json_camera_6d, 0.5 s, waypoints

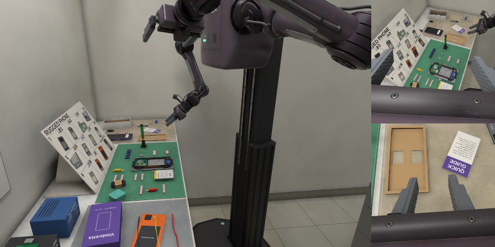R -109 -7 1447, -74 64 23, -10 -44 89, 42. L -55 -238 679, -44 16 88, 89 -3 45, 110. Base. Camera 562, 0 -94 -34
{"right": {"position": [-0.109, -0.007, 1.447], "rotation": [-0.671, -0.632, -0.389, -0.100, -0.442, 0.891], "gripper": 0.042}, "left": {"position": [-0.055, -0.238, 0.679], "rotation": [-0.099, -0.986, 0.134, 0.892, -0.028, 0.451], "gripper": 0.110}, "base": [0.000, 0.000, 0.000]}

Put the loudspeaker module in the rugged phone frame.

{"right": {"position": [-0.254, -0.036, 1.568], "rotation": [-0.659, -0.644, -0.389, -0.203, -0.346, 0.916], "gripper": 0.042}, "left": {"position": [-0.055, -0.238, 0.680], "rotation": [-0.099, -0.986, 0.133, 0.892, -0.029, 0.451], "gripper": 0.110}, "base": [0.000, 0.000, 0.000]}
